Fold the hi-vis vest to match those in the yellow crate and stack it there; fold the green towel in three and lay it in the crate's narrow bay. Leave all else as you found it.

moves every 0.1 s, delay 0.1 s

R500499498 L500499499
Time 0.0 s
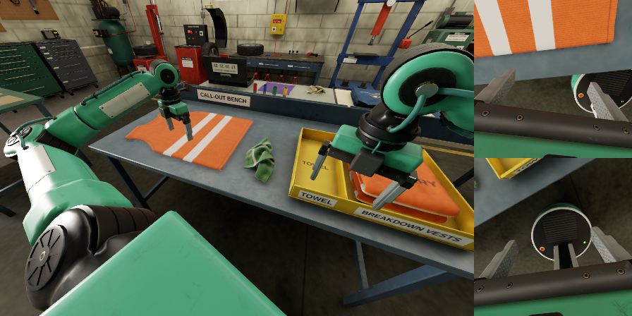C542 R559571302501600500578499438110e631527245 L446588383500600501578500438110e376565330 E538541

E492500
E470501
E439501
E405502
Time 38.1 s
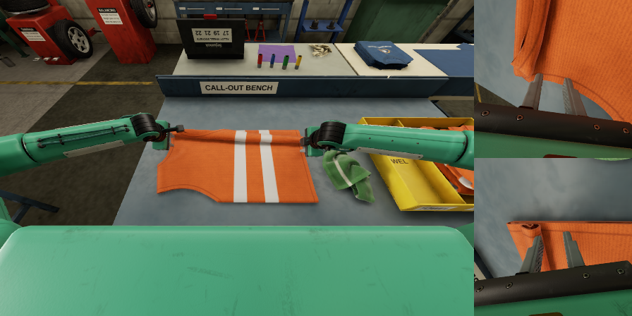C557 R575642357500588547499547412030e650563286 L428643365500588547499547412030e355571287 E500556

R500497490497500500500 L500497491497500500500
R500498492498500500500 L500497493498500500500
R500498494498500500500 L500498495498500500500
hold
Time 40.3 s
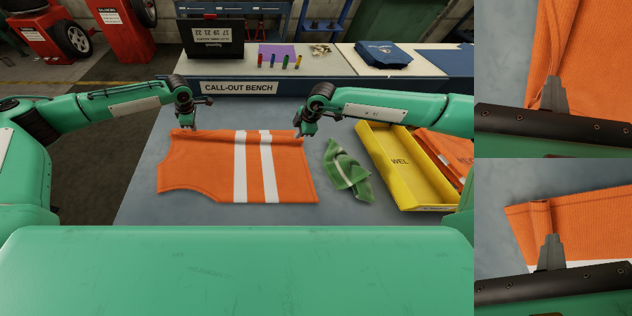C557 R567633364500599513500513401000e638556301 L456632374500599513500513401000e380567315 E500556

R490500518494500500500 L535500516493500500500
R490500518494500500500 L536500516493500500500
R490500517493500500500 L535500515494500500500e545502520
R490500516493500500500 L532501514494500500500e544502517
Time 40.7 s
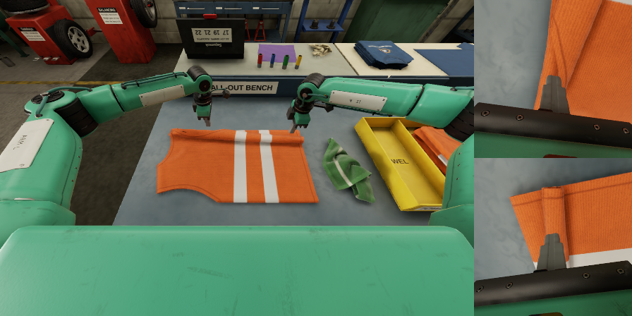C557 R563633372500600503500503400000e630557309 L471633382500600502500502400000e398569324 E500556

R490500515494500500500 L531501514494500499500e544502515
R492501513494500500500 L528502512494500499500
R493502511494500500500 L524501511494500500500
R493503509494500500500 L520504508495500500500
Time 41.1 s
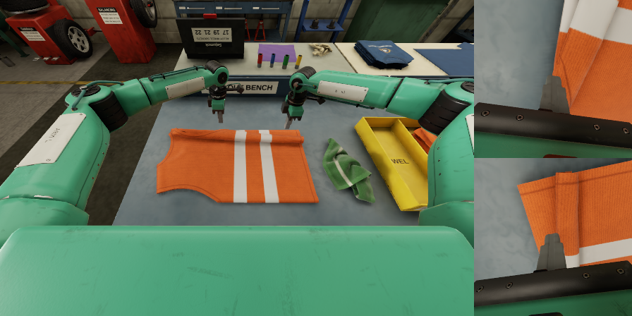C557 R559634379500600493500493400000e621558316 L484634388500600492500492400000e415569330 E500556

R494507506496500499500 L517508506496500500500
R495515504498500499500 L512516505
R496523502 L509523504
R498523501 L505523502
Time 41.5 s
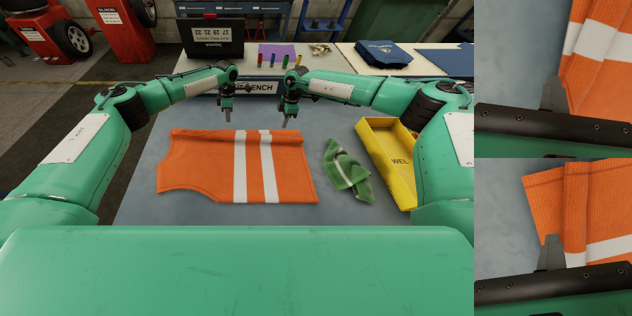C557 R557638382500599486500486401000e615561320 L492637391500599486500486401000e428572332 E500556

R498517500 L503517500
R499509499e494503503 L501509499
hold
L499498499500500500500
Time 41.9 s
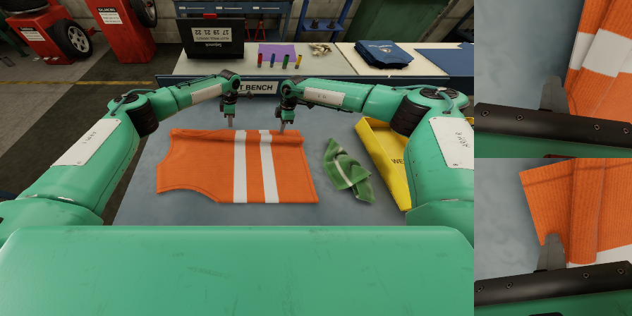C557 R556646383500599486500486401000e612564321 L494646392500599486500486401000e431576332 E500556

hold
hold
R499498498 L500499497
R499498496 L500499494
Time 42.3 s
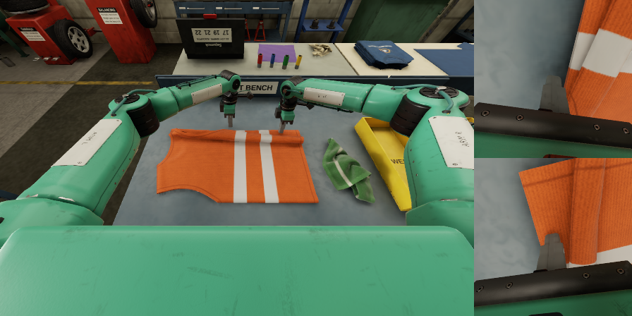C557 R556646383500599486500486401000e612564321 L494646392500599486500486401000e432576332 E500556

R499498493 L499499491
R500499491 L499499488
R499499490 L499499487
R499499489 L499499486e492499499
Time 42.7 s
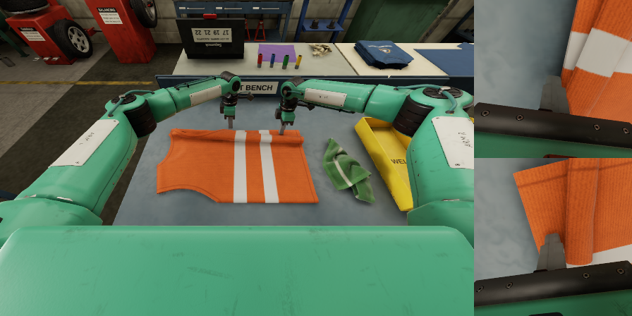C557 R556646381500599486500486401000e614564320 L494646389500599486500486401000e429576331 E500556

R499499489 L499499485e493498500
R500499489 L499499485
R499499489 L499499485
R499499489 L499499485
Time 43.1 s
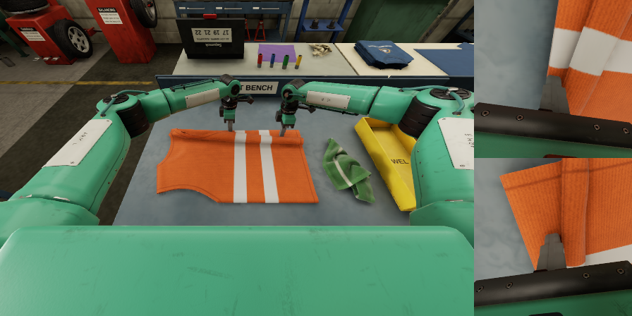C557 R556646376500599486500486401000e617563319 L494646383500599486500486401000e424576331 E500556

R499499488 L499499485
R500499488 L500499485
R500499489 L500500485
R499499489 L499500486
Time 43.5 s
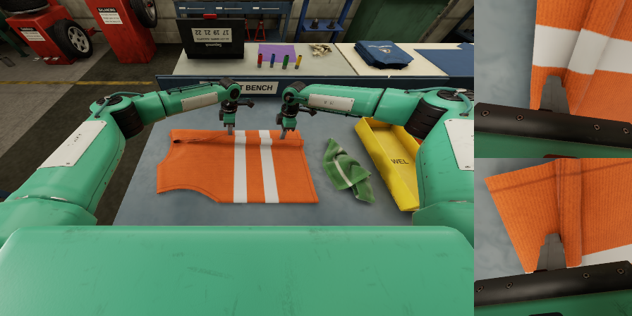C557 R556646372500599486500486401000e619563317 L494646378500599486500486401000e420576330 E500556

R499499490 L499500487
R500499490500500501500 L499499488
R500499493 L500499490
R499499494 L500499492
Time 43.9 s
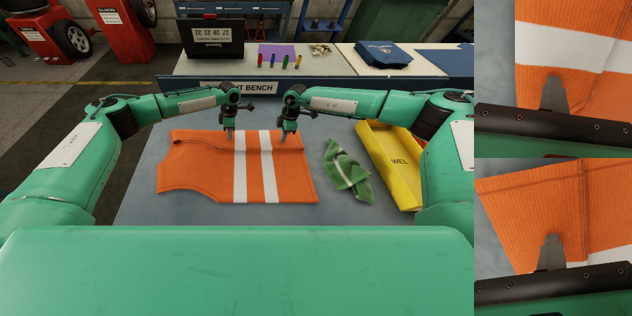C557 R556646368500599486500486401000e622563316 L494646372500599486500486401000e417577329 E500556

hold
hold
hold
R500493495501498500536 L496494495501498500536
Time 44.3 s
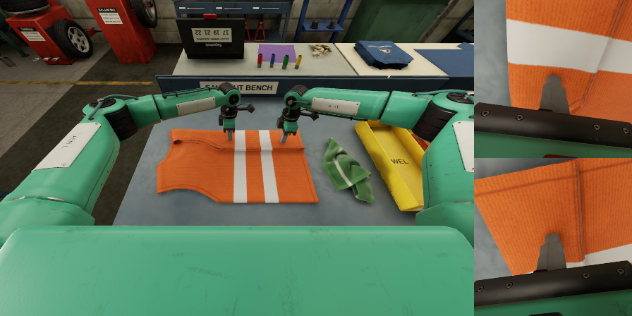C557 R556646367499599486500486401000e622563315 L494646371500599486500486401000e416577329 E500556

R501487491501496500500 L491487491501496500500
R502480485501493500500 L485480486502493501500e481490497
R502477482502490500500 L482477482502490501500e475486495
R503481479502488501500 L479481479502488501500
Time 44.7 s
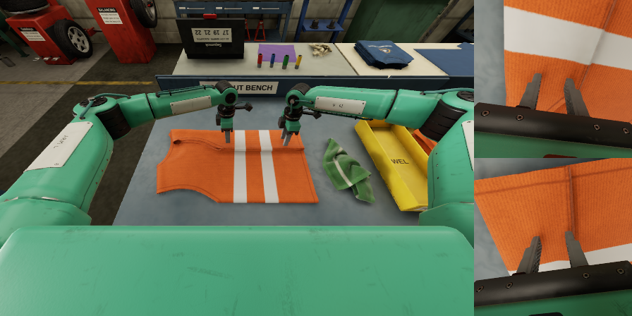C557 R557641364500599487506487401036e625561313 L491641367500599487506487401036e411575328 E500556

R504488476502486501500 L476488477502486501500
R505494475501485501500 L474495477501485502500
R505497475501484501500 L473498478501484502500
R506499475501484501500 L472500477501484501500
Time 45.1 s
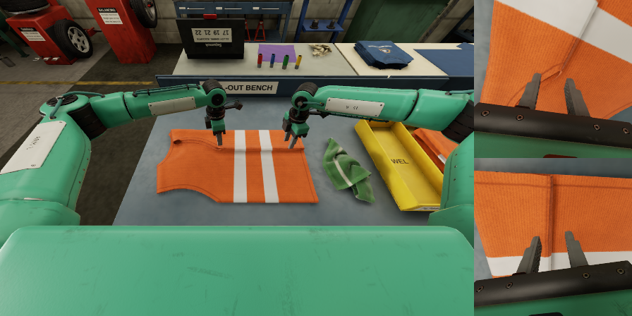C557 R558636355501600490525490404036e631558308 L481636359501600491525491404036e398572324 E500556

R506500475501484501500e512497489 L472499477501484501500
R506500474500484501500 L472499477500484501500
R507499474500483501500 L471500477500484501500
R508499475501484501500 L471500477501484501500e471497479
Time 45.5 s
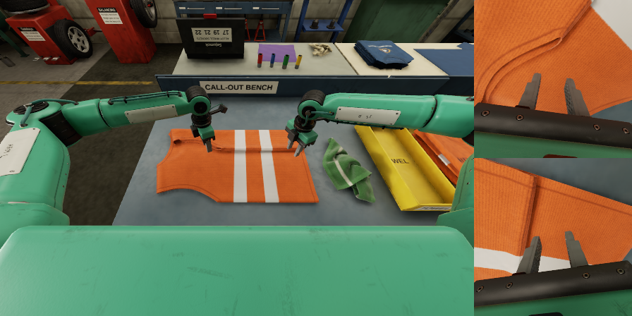C557 R561635344501600492547492412036e637556303 L470635349501600492548493412036e384572317 E500556

R508500474501484501500 L471500478501484501500
R508500474501484501500 L472499478501484501500
R508500474500484501500 L472500478500484501500
R507500475500484501500 L472500478500483501500
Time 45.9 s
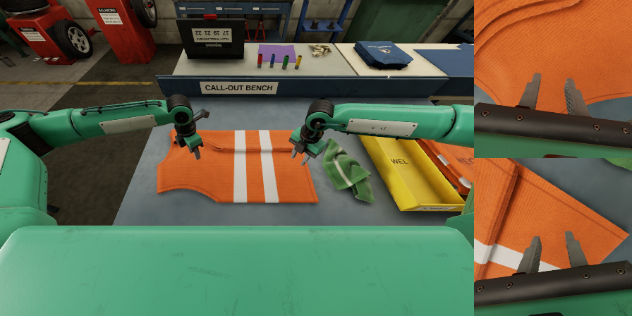C557 R564636334501600493567494426036e643557296 L458636340502600494567494426036e372571307 E500556

R507500474501484501500 L473500478501483502500
R507500474501484501500 L475500478501484502500
R508500475500484501500 L476500479501484501500
R508501475500483501500 L477500479501484501500
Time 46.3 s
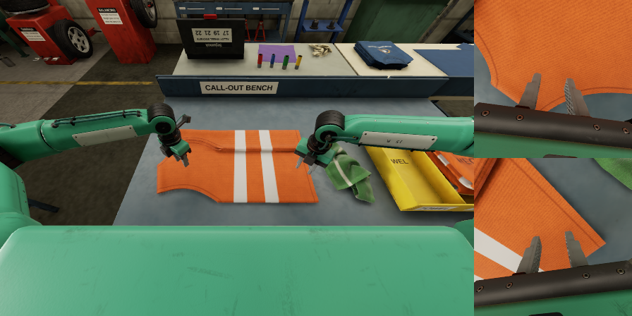C557 R567636323501600495583496444036e648557289 L446636331501600495583497444036e362571296 E500556

R507501475501484501500 L479500479500484501500
R506500476501484501500 L481500479500484501500
R505501476501484501500e508497486 L483500479501484501500
R505504476501483501500e506500486 L485504480502484501500
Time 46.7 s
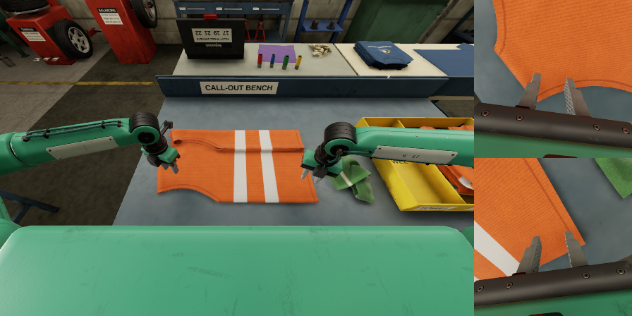C557 R570637313501600496594498465036e653558281 L437637323501600496594498466036e354570286 E500556

R504507477502484501500e506503487 L487508481502484501500e490498481
R504510480502485500500 L489512482502485501500e491498483
R504512482502487500500 L491513484502487500500
R502511485501490500500 L494512488501490500500
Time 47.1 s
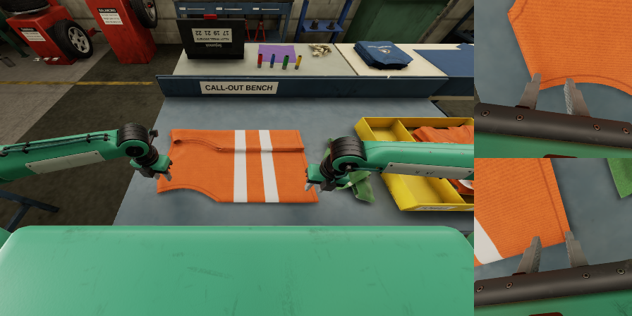C557 R572640304500600499599500488036e656558275 L432640315500600499599500488036e349569277 E500556

R501507490501493500500 L496508491501493500500
R501503495500496500500 L498504495500496500500
hold
R500499499
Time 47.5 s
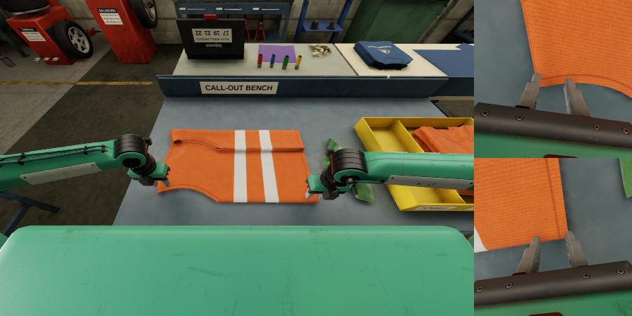C557 R573643300500600500600500500036e657560273 L430644312500600500600500500036e348570273 E500556

hold
hold
R500501499 L499500499
R499502498 L499502498
R499504498 L499504497
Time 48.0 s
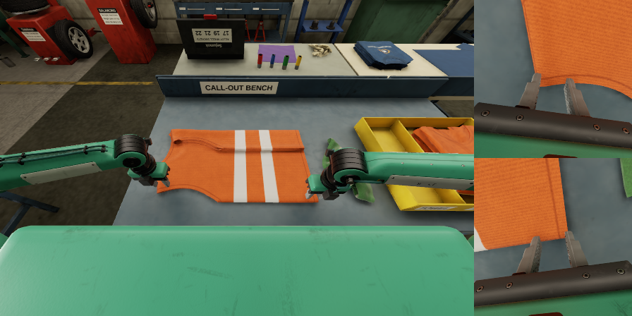C557 R573643300500600500600500500036e657560273 L430644312500600500600500500036e348570273 E500556

R499505498 L498505497
R499506498 L498505498
R499507498 L499506498
R499507498 L500506498501500501500
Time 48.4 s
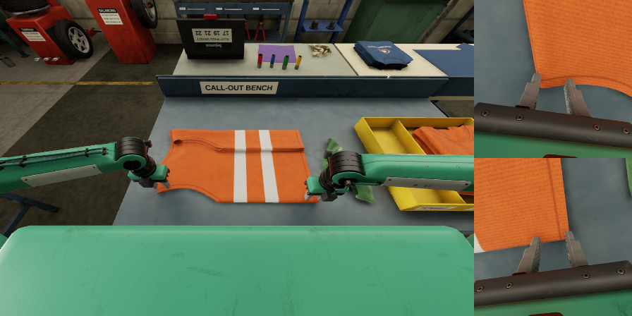C557 R572646299500600500600500500036e656561274 L429646311500600500600500500036e347571272 E500556

R500506499 L500506499
R500504499501500500500 L500504499500500500500
R500503499 L500503499
hold
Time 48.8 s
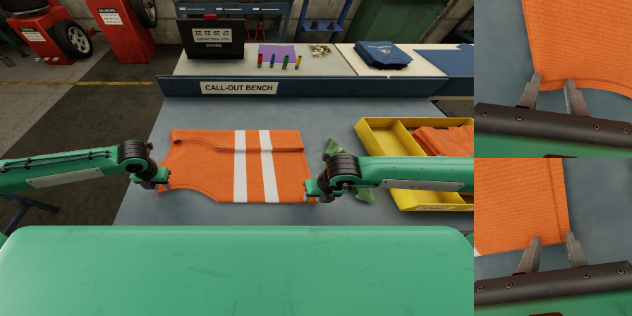C557 R572648299500600500600500500036e656562275 L429649311500600500600500500036e348572272 E500556

hold
R500500499
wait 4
R500500500
hold
hold
hold
R500500499
R500501499 L500501499
